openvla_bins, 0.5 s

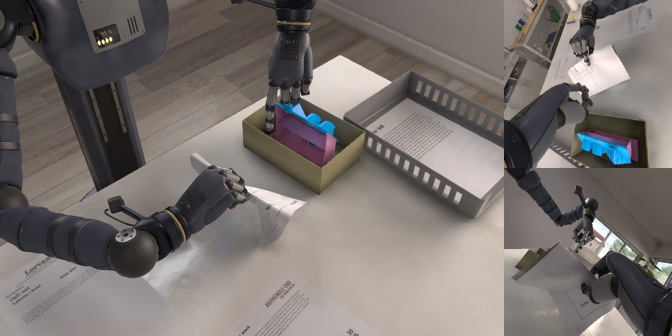R -25 38 862, 58 5 81, 44 -86 -26, 0, tips 15 39 123, 17 54 124, 6 45 63, -10 43 56, -22 42 51. L 56 -128 940, 5 57 82, 15 -82 56, 0, tips 32 -78 95, 29 -110 122, 5 -40 64, -10 -38 59, -22 -37 55. Camera 764, -2 -70 -71

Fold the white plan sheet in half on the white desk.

130 124 129 138 136 121 0 128 128 128 128 128 128 128 128 128 128 128 128 128 128 128 128 128 128 128 128 128 0 128 128 128 128 128 128 128 128 128 128 128 128 128 128 128
